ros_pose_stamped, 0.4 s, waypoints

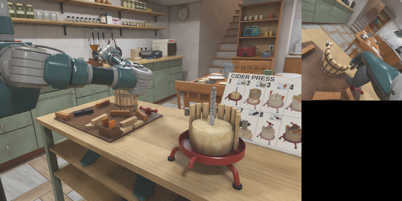R 622 68 191, 16 4 -99, 96 21 16, 39, tips 15 20 124, 21 74 125, 4 74 125, -13 75 122, -27 77 110. Base. Camera -164 -759 414, 75 60 -28, 62 -79 -3
pose: {position: {x: 0.6221, y: 0.0679, z: 0.1910}, orientation: {x: 0.623, y: 0.778, z: 0.064, w: 0.050}}
gripper: {position: 0.0393}
thumb: {thumb_x: 0.0154, thumb_y: 0.0199, thumb_z: 0.1243}
index: {index_x: 0.0207, index_y: 0.0739, index_z: 0.1251}
middle: {middle_x: 0.0036, middle_y: 0.0744, middle_z: 0.1249}
ring: {ring_x: -0.0125, ring_y: 0.0748, ring_z: 0.1217}
little: {little_x: -0.0272, little_y: 0.0771, little_z: 0.1096}
base: {forward: 0.0000, left: 0.0000, turn_left: 0.000}

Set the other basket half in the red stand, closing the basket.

pose: {position: {x: 0.6323, y: 0.1355, z: 0.1727}, orientation: {x: 0.616, y: 0.781, z: 0.079, w: 0.062}}
gripper: {position: 0.0395}
thumb: {thumb_x: 0.0155, thumb_y: 0.0197, thumb_z: 0.1244}
index: {index_x: 0.0207, index_y: 0.0732, index_z: 0.1251}
middle: {middle_x: 0.0036, middle_y: 0.0745, middle_z: 0.1249}
little: {little_x: -0.0272, little_y: 0.0773, little_z: 0.1095}
base: {forward: 0.0001, left: 0.0000, turn_left: 0.000}
